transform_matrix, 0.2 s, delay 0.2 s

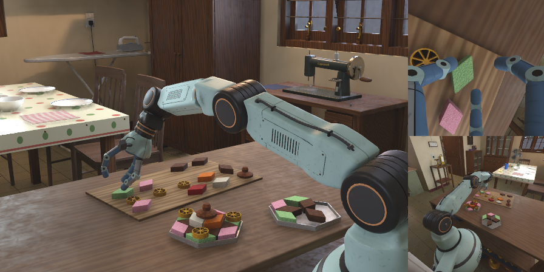R -130 -773 63, 35 -36 -86, -33 -91 24, 59, tips 0 -38 146, 32 19 146, -33 19 146. Base. Camera 846 243 551, -78 -57 -25, -59 81 -1
matrix: 0.876 -0.329 0.352 -0.130 -0.199 -0.912 -0.359 -0.773 0.439 0.244 -0.864 0.063; gripper: 0.059; thumb: 0.000 -0.038 0.146; index: 0.032 0.019 0.146; middle: -0.033 0.019 0.146
base: 0.000 0.000 0.000

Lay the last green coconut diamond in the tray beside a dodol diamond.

matrix: 0.876 -0.329 0.352 -0.131 -0.198 -0.912 -0.360 -0.774 0.439 0.246 -0.864 0.048; thumb: 0.000 -0.039 0.146; middle: -0.033 0.019 0.147
